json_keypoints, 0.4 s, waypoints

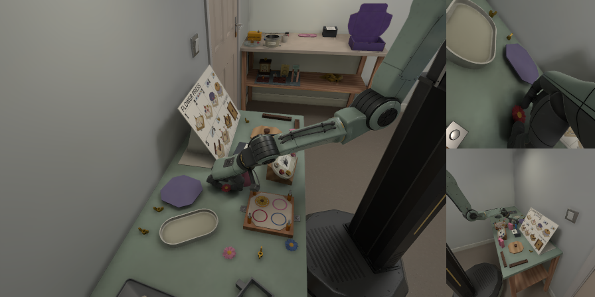R 610 -54 5, -8 -22 -97, 91 -40 2, 17, tips 22 30 129, 23 79 130, 8 53 82, -13 49 74. Base. Camera 704 552 677, -11 -77 -62, -98 17 -4
{"arm": {"points": [620.0, -26.9, 121.4, 593.6, -46.5, 4.5, 627.1, -61.3, 5.2], "thumb": [22.1, 30.2, 128.5], "index": [23.1, 79.0, 130.2], "middle": [8.0, 52.7, 82.4], "ring": [-13.1, 49.4, 73.9]}, "base": [0.0, 0.0, 0.000]}

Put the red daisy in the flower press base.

{"arm": {"points": [615.0, 13.7, 169.3, 589.9, -6.5, 52.4, 620.7, -20.1, 53.0], "thumb": [22.1, 32.3, 128.4], "index": [23.2, 75.7, 130.2], "middle": [8.0, 52.7, 82.2], "ring": [-13.1, 49.4, 72.8]}}
